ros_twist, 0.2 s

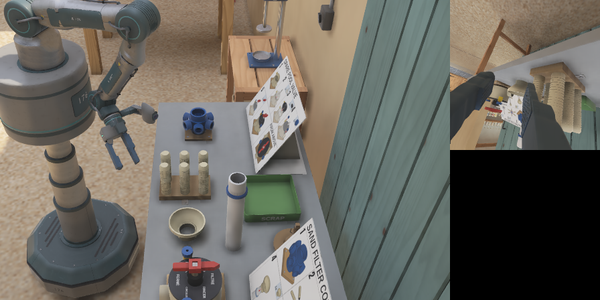R 411 -163 104, 63 -51 -59, 63 77 0, 47. Base. Camera 952 -1260 1192, -15 74 -65, 97 22 3

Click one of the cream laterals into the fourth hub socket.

twist: {linear: {x: -0.001, y: 0.001, z: 0.001}, angular: {x: 0.00, y: 0.00, z: 0.00}}
gripper: {position: 0.047}
cmd_vel: {linear: {x: 0.129, y: 0.223}, angular: {z: 0.00}}
